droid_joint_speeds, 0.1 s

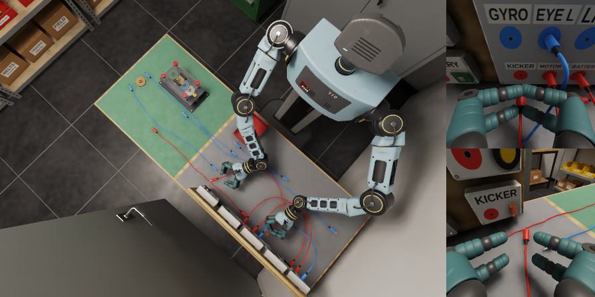R joints 60 -3 -120 57 13 -78 -143, 576 -57 901, 80 -36 -47, -42 -91 0, 32, tips 19 -24 109, 19 24 109, -19 24 110, -19 -24 109. L joints 70 44 -124 82 -24 -42 -138, 614 280 920, 88 -1 -47, -1 -100 0, 0, tips 19 5 107, 19 -3 104, -19 -10 110, -19 10 110. Torso joints 856. Base. Camera 605 -25 2213, -11 -10 -99, -68 74 0

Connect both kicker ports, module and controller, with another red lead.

[-0.06, -0.02, -0.01, -0.32, -0.02, 0.27, -0.03, 0.80, 0.000, 0.000, 0.000, 0.000, 0.000, 0.000, 0.000, 0.000, 0.000, 0.000, 0.000, 0.000, 0.00, 0.00, 0.00, 0.00, 0.00, 0.00, 0.00, 1.00, 0.000, 0.000, 0.000, 0.000, 0.000, 0.000, 0.000, 0.000, 0.000, 0.000, 0.000, 0.000, 0.000, 0.000, 0.000, 0.00]
